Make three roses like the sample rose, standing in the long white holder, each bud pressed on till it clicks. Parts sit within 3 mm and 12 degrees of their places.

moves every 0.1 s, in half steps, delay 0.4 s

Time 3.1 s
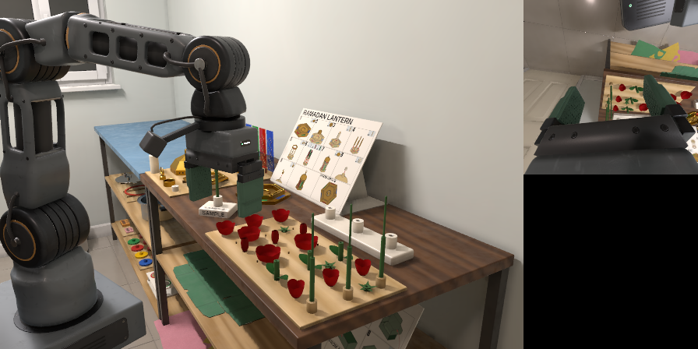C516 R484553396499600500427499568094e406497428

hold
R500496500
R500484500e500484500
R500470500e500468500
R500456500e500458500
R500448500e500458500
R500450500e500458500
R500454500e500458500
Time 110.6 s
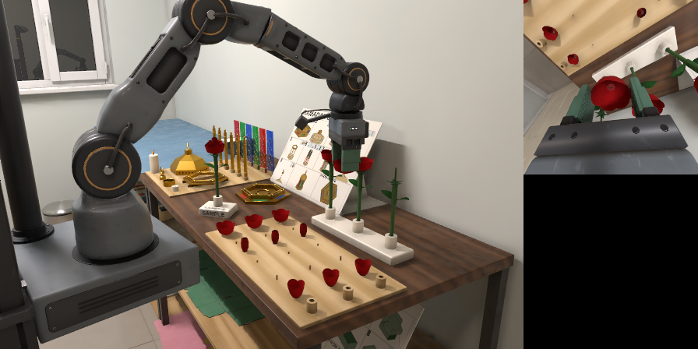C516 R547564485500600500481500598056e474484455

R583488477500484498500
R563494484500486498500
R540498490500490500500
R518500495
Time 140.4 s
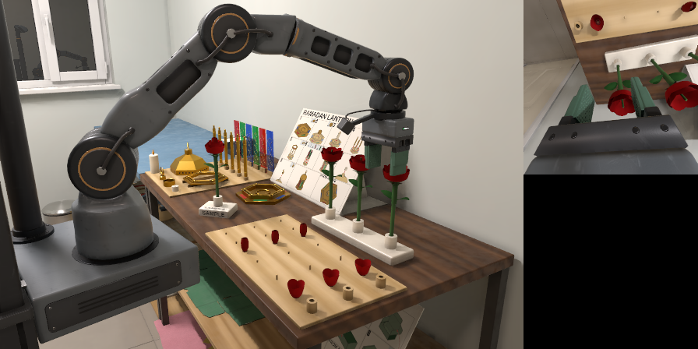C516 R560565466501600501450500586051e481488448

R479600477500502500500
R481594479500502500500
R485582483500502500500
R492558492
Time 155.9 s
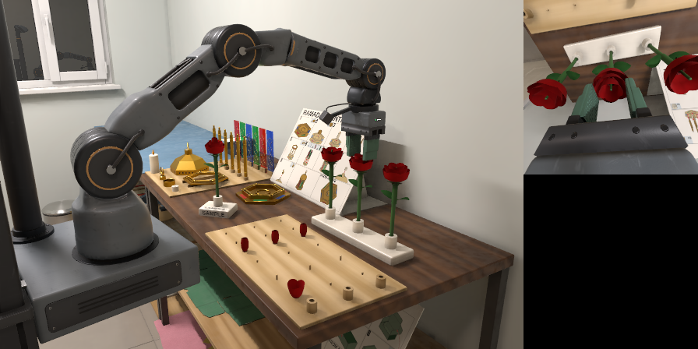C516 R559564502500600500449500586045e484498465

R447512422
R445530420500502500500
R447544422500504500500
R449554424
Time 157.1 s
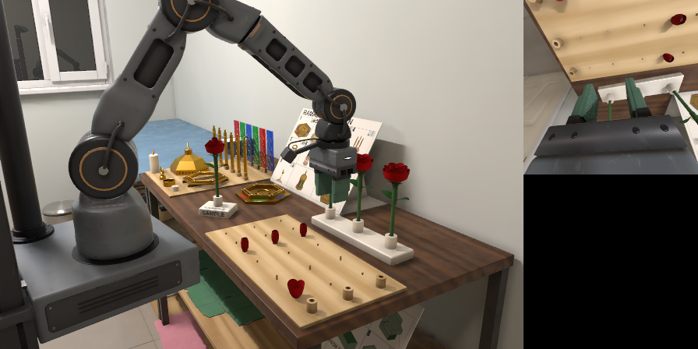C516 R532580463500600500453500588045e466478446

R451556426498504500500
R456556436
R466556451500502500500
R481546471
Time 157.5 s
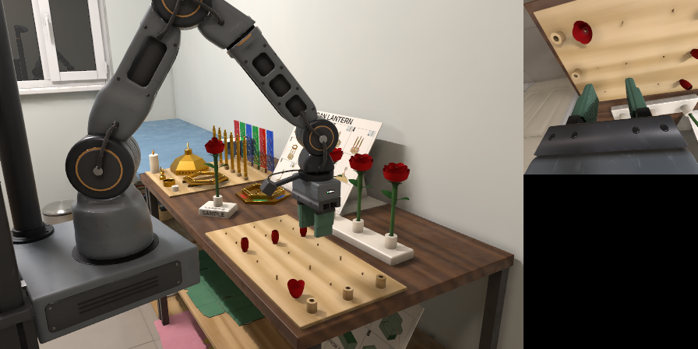C516 R521592447500600500454499589045e467477440

R492532488
hold
R500504500
hold
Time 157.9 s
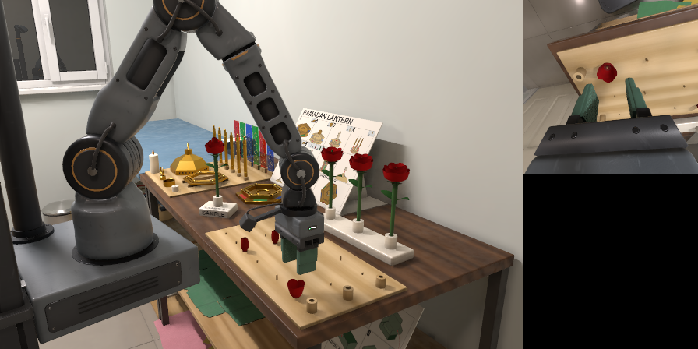C516 R513604435500600500455499589045e472480435

hold
R500508502
R500516504
R500520502
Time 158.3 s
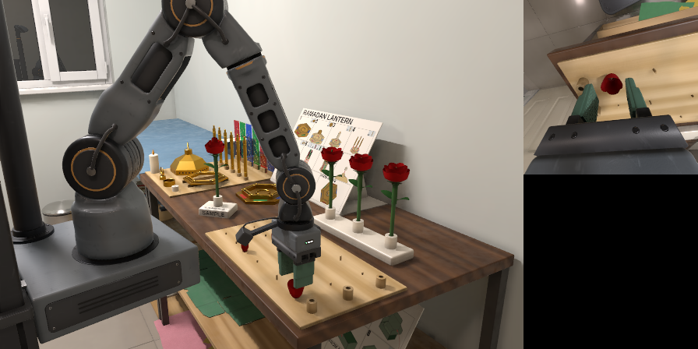C516 R512606434500600500455500589045e473481435

R500518500
R500510500
hold
hold
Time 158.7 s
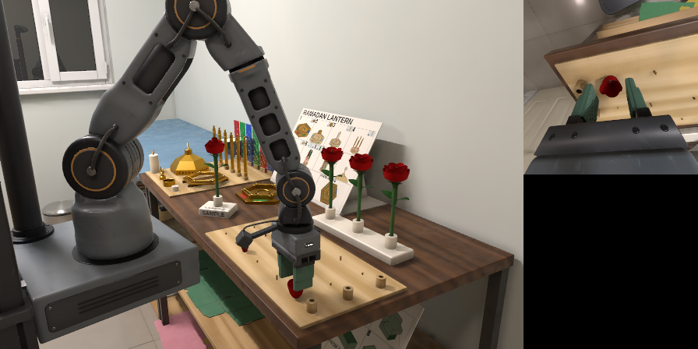C516 R512609435500600500455500589045e475483435

R500500500500500500485
hold
hold
hold
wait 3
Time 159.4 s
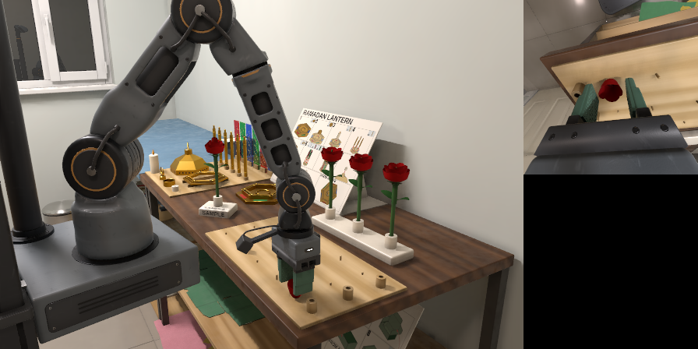C516 R512610435500600500455500589045e476484435

hold
R500488500500500500495
R502476504
R505470518
R513468537
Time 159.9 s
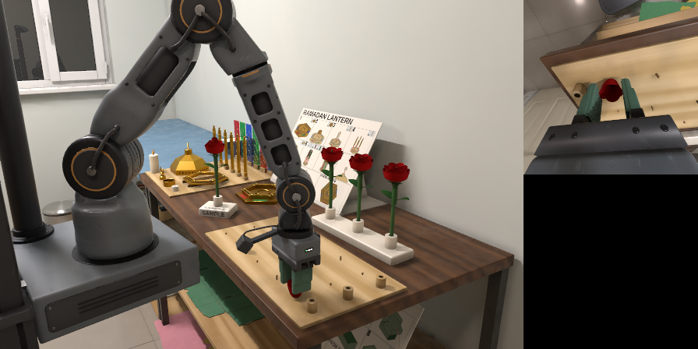C516 R512610435500600500455500589034e476484435

R522458561
R527448577500498500500
R531444587
R530442591
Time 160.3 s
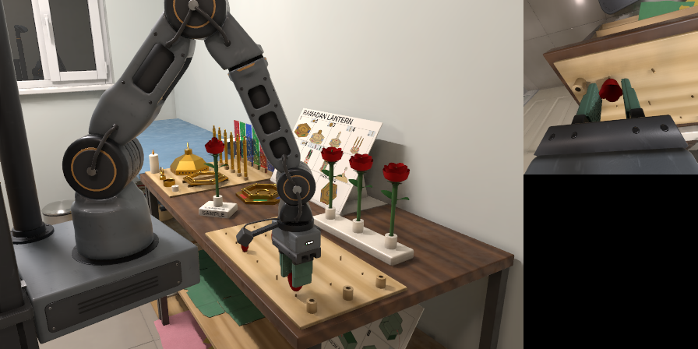C516 R513606437500600500455500589034e472481438

R530442591
R530442591502498500500
R532442591
R532440591
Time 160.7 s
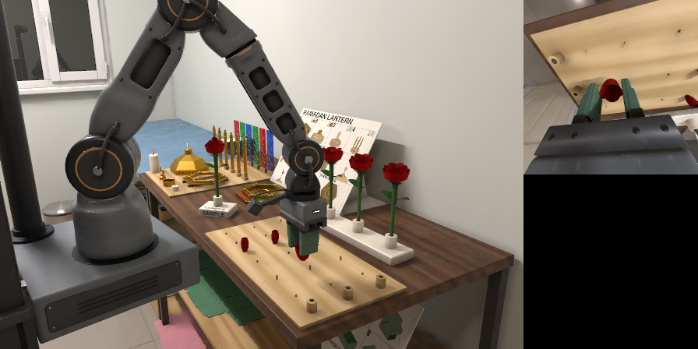C516 R519595454500600499455501589034e467478445

R532442591
R530442591500498500500
R530442591
R532442591502498500500
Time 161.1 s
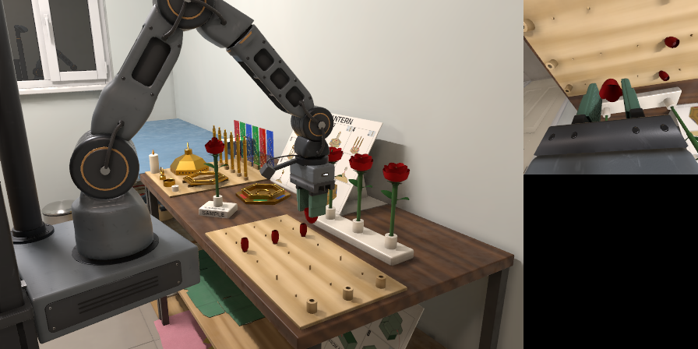C516 R526582473500600500454500589034e465478451

R533442589
R533442589
R530444591500498500500
R530450591
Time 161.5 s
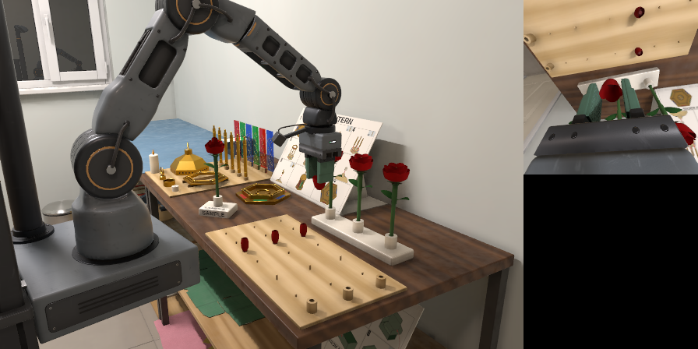C516 R532570492500600499453501588034e467481458

R529466585
R527484575
R520502551
R511510526
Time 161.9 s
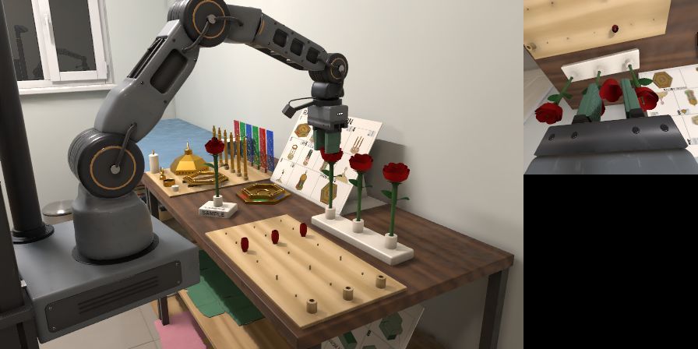C516 R539558512500600499452500588034e472488467

R504508510
hold
hold
hold
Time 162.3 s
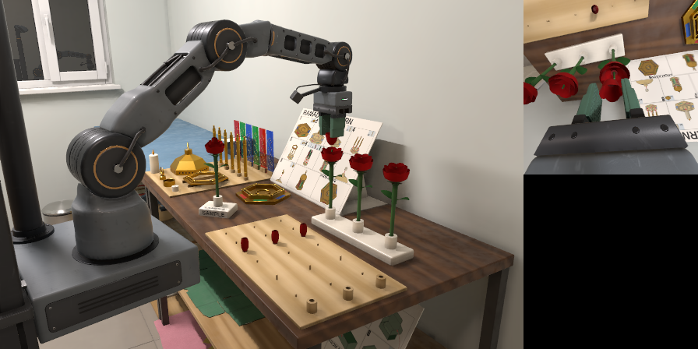C516 R544555525499600499452500588034e477498474

R500508498
R500518498
R500526498
R500528498
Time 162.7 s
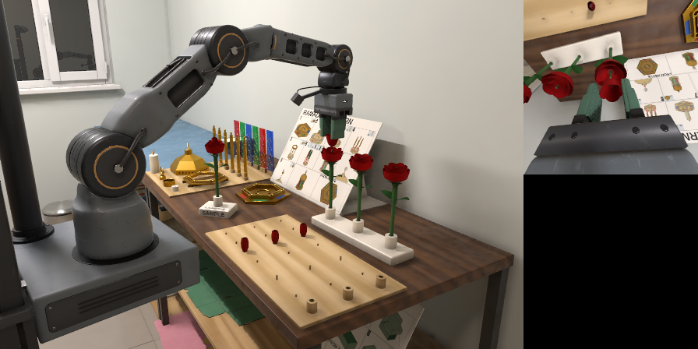C516 R544556526500600500452500588034e478498475

R500526500
R500524500
R500514500
R500506500
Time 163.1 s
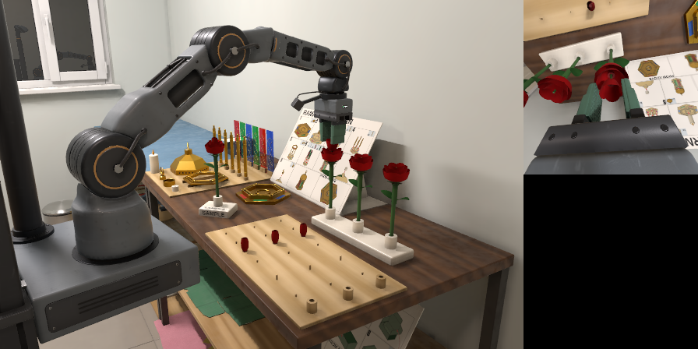C516 R544560526500600500452500588034e478499475

hold
hold
R500500500500498500511
hold
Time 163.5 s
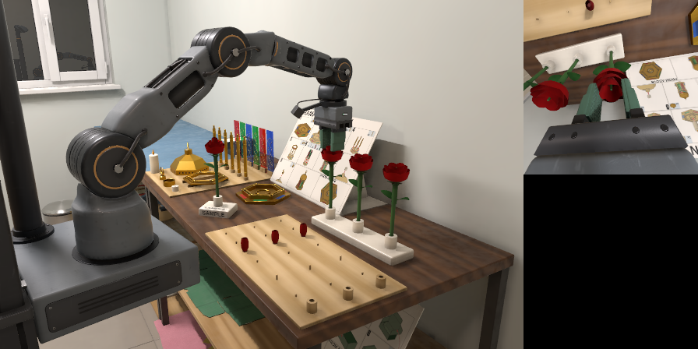C516 R544564526500600500452500588034e478499475

hold
hold
hold
hold
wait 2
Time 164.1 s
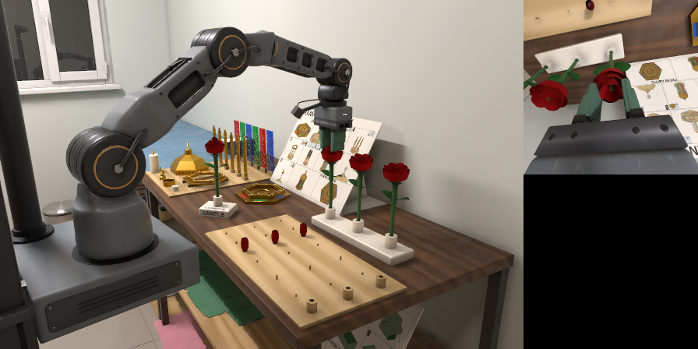C516 R544564526500600500451500587037e478499475

hold
hold
hold
hold
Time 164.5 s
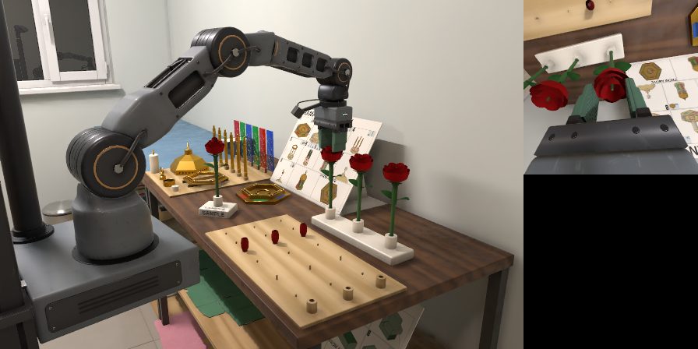C516 R544564526500600500451500587045e478499475

hold
hold
hold
hold
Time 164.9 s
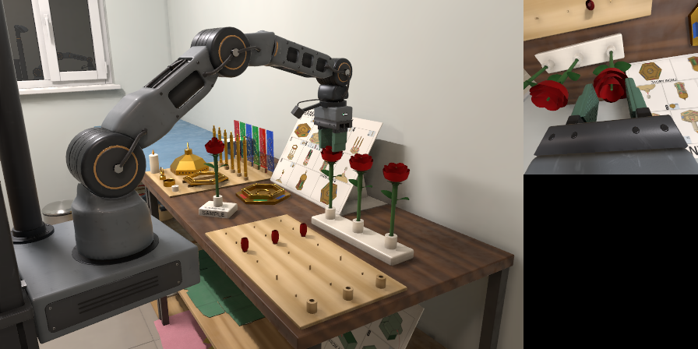C516 R544564526500600500451500587045e478499475

R498490498
R494480494
R481480479
R465488465500500500485
R452506454
R448526450
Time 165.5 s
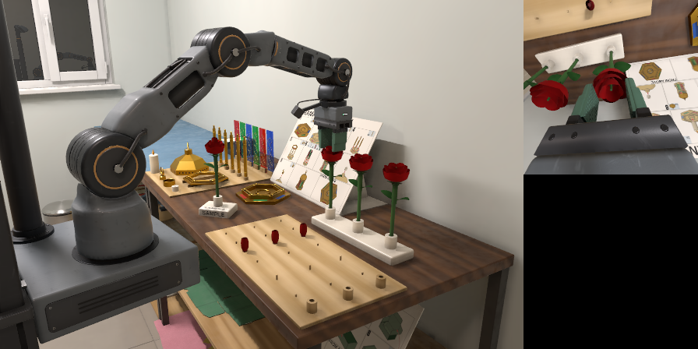C516 R544562525500600500451500587045e477498474

R456556456500498500500
R465580465
R471594473
R475596475500498500500
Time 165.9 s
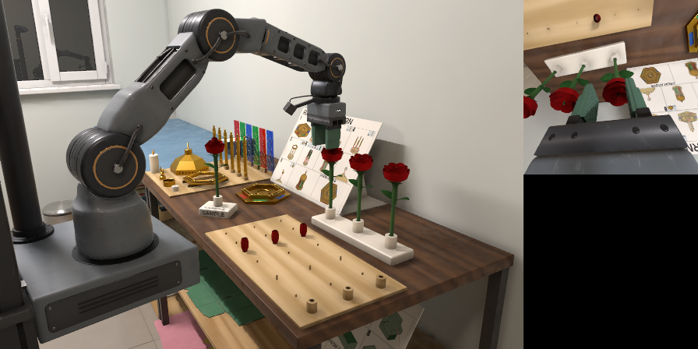C516 R536562518500600500451500587042e470487468

R475596475
R475596475
R479588479500498500500
R485578485
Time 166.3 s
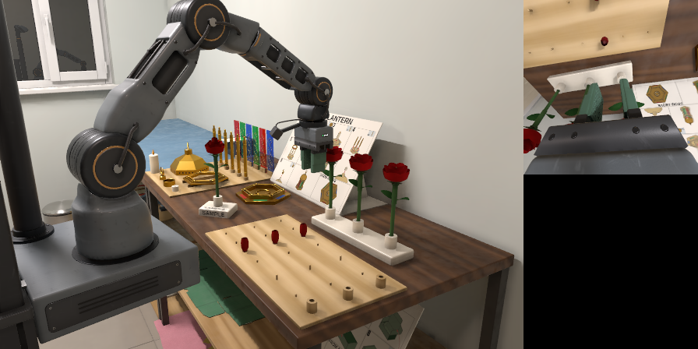C516 R529579511500600500450500587030e470487467

R492556492
R496534498
R498514500
R500504500
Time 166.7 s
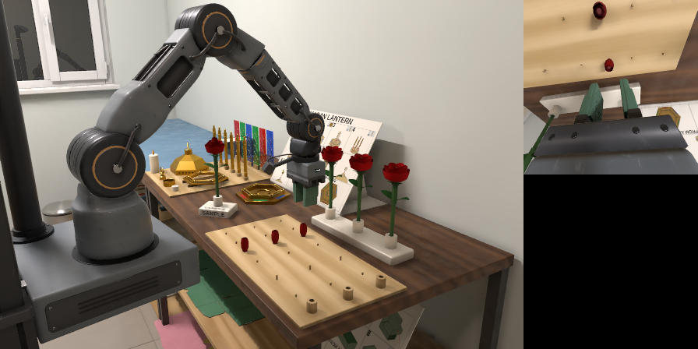C516 R524598506500600500449500586030e474491470

hold
hold
R500510500
R500522500
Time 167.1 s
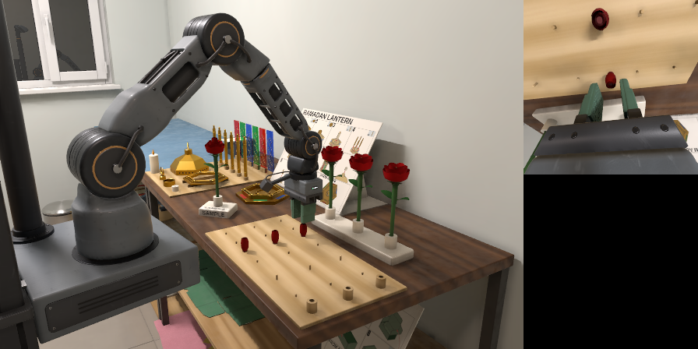C516 R523605505500600500449500586030e475493471

R500528500
R500524500
R498514500
hold
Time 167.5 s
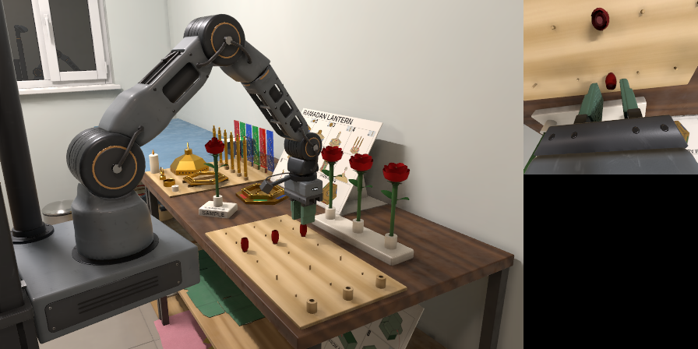C516 R523607505500600500449500586030e476495471

hold
R500500500500500502470
hold
R500500500500500500500
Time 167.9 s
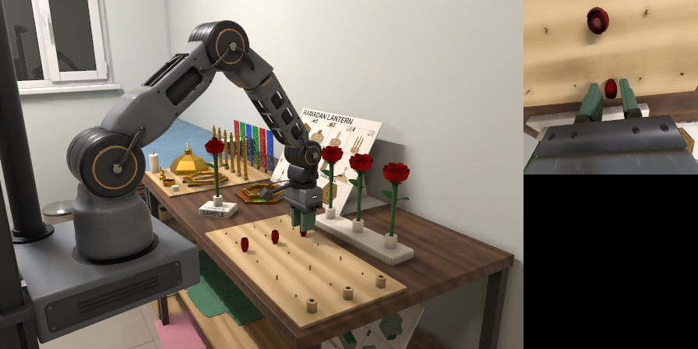C516 R523610505500600500449500586030e477497472

hold
R500500500
hold
hold
hold
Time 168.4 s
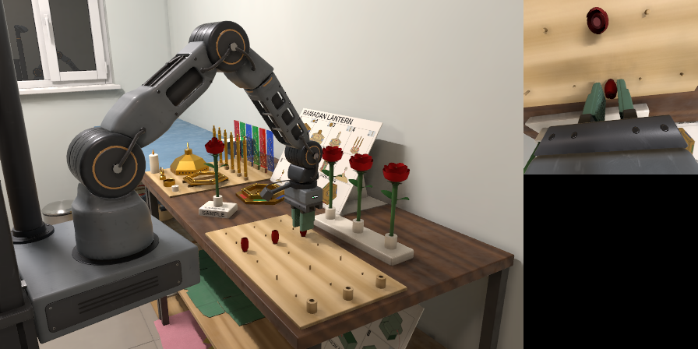C516 R523610505500600500449500586018e478497472

R500486500
R502468500
R506442506
R512422512
R517404519
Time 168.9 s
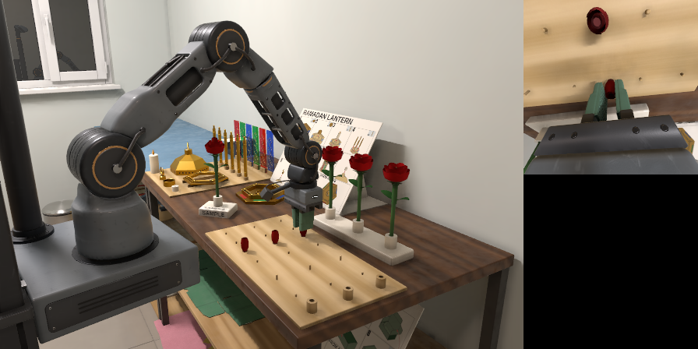C516 R523610505500600500449500586016e477496472

R521394521
R523388521
R525388521
R523388523
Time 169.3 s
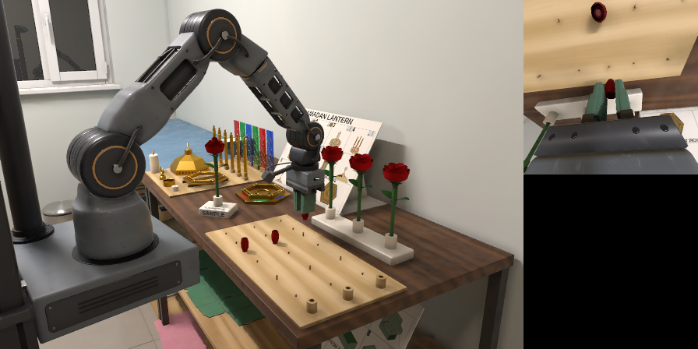C516 R525594507500600500449500586016e473490469

R525392523
R531406529
R541426538
R550458550
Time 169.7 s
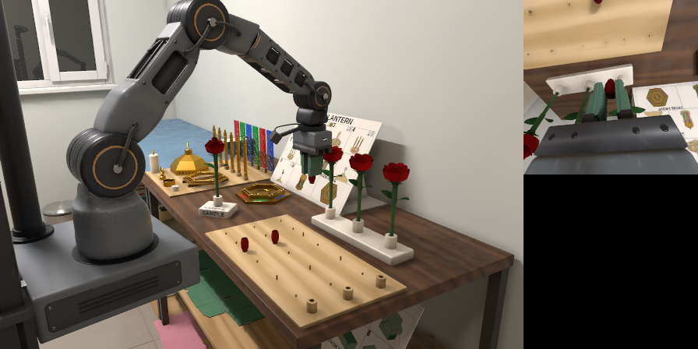C516 R530570512500600500449500586016e468485466

R554486554
R540508542
R523514523
R510510508
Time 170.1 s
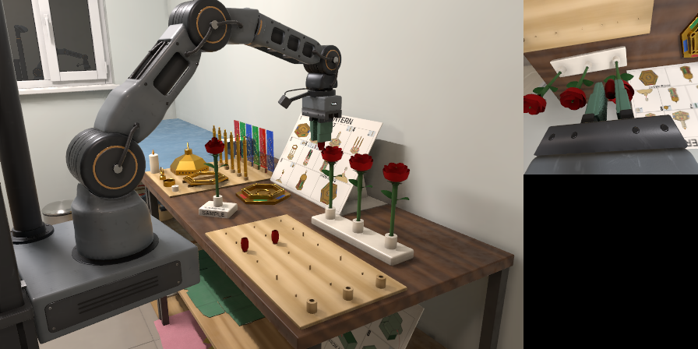C516 R538554520500600500449500586016e472490470

hold
hold
hold
R498508500
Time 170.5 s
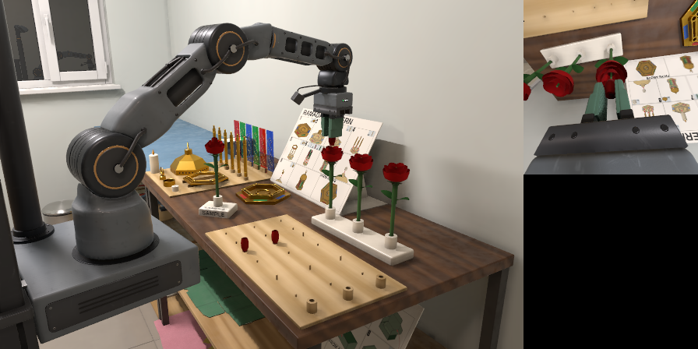C516 R544555526500600500449500586016e477498474

R498516500
R500520500
R500520500
R500522500
R500522500
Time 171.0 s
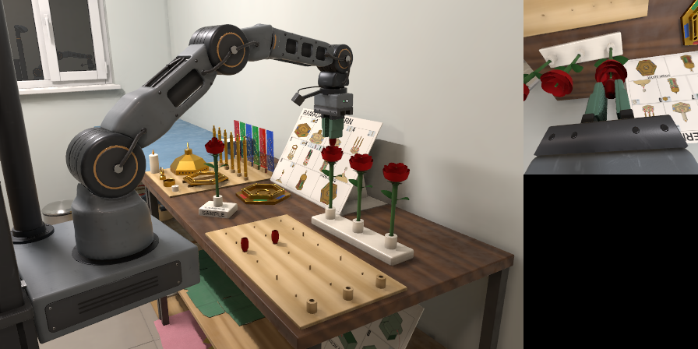C516 R544557526500600500449500586016e477498474

R500518500
R500514500
R500518500
R500522500
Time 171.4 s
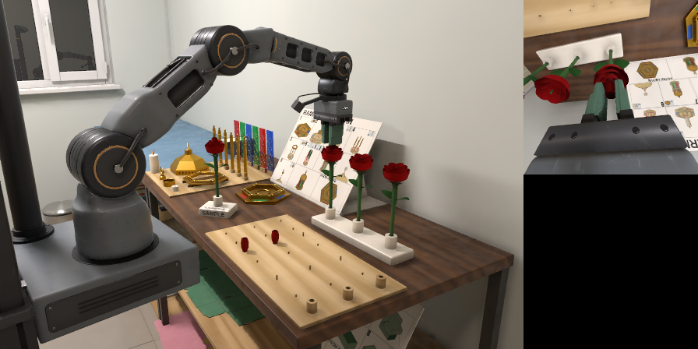C516 R544561526500600500449500586016e478499475

R500522500
R500518500
R502512500
R500506500
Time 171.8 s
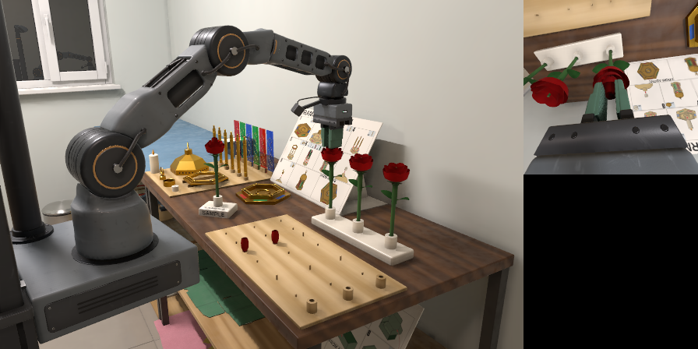C516 R544562526500600501449500586016e478499475

R500498500
R500492498
hold
R500494500
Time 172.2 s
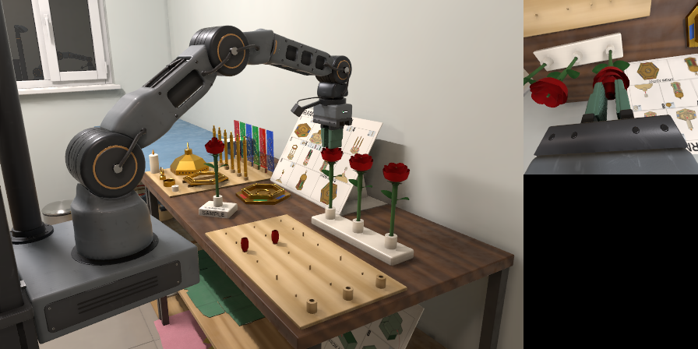C516 R544562526500600501449499586016e478499475

hold
hold
hold
R500504500
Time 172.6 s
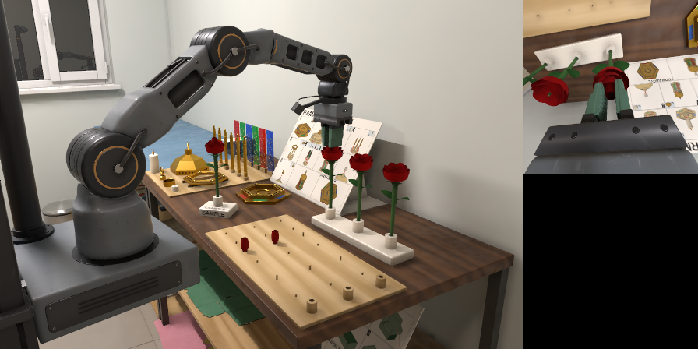C516 R544561526500600500449499586016e478499475

R500510500500500500512
hold
hold
hold
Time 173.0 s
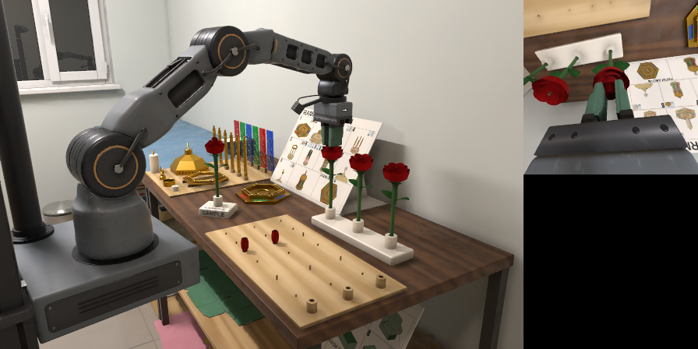C516 R544561526500600500449500586016e478499475

hold
hold
R500486498
R498474498
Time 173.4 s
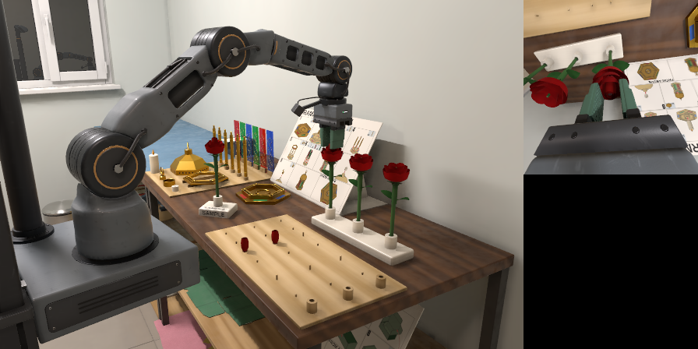C516 R544562526500600500449500586028e478499475

R492464494
R482468487
R467494475
R453528464
R444558456
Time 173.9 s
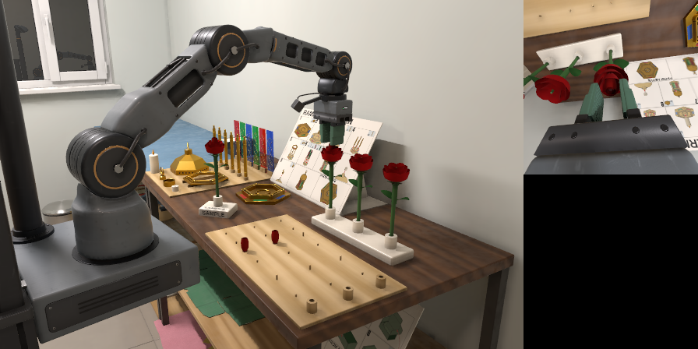C516 R544558525500600500449500586028e477497474

R438572454
R436578451
R436580451
R436582449
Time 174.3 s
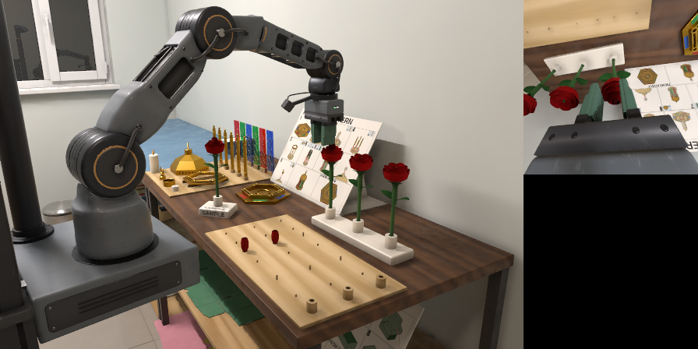C516 R535562519500600500449500586028e470488469

R436580449
R436580451
R438580452
R444578458
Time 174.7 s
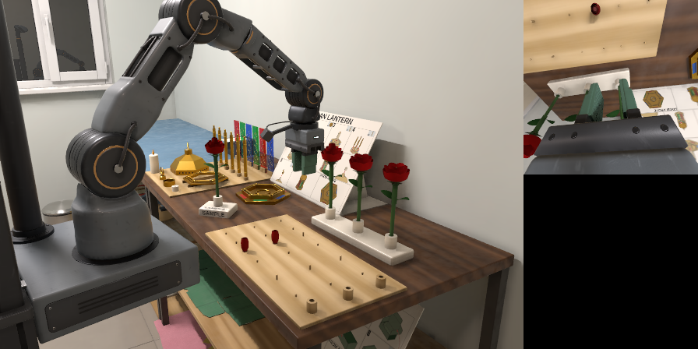C516 R521579508500600500449500586028e465482465

R453572464
R473556479
R488538492
R498520498
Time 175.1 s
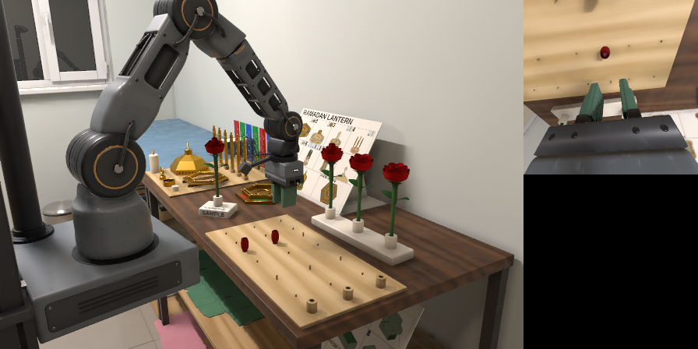C516 R508596498500600500449500586028e464482464

hold
hold
hold
hold
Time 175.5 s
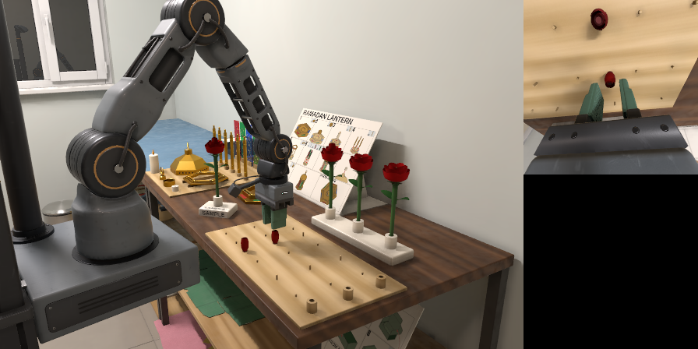C516 R504605495500600500449500586028e467484467

R500510500
R502520500
R502526500
R500524498
R500514498
R500504500
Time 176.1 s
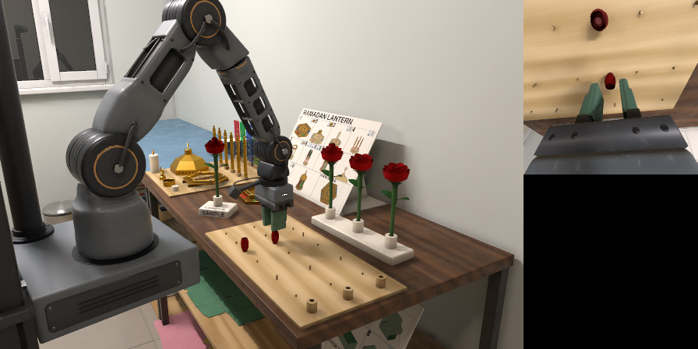C516 R504606495500600500449500586028e468486467

hold
R500500500500500500472
hold
R500500500
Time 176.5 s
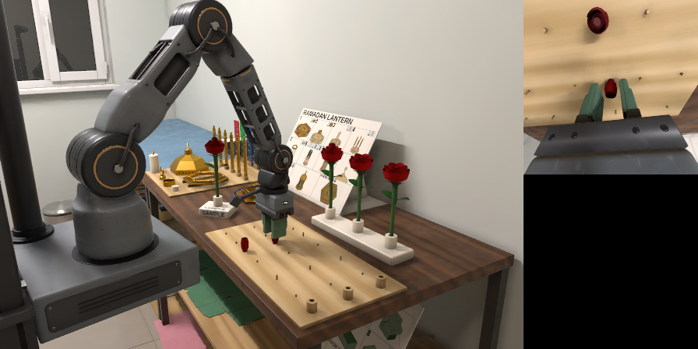C516 R504610495500600500449500586028e470487469

hold
hold
hold
hold
